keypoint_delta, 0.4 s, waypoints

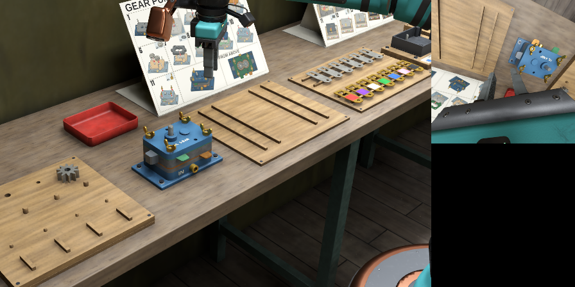R 7 600 1291, 1 100 0, -23 0 -97, 32. Camera 795, 2 53 85, 100 -3 0

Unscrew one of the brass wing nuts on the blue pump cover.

R443544455519499492481500510
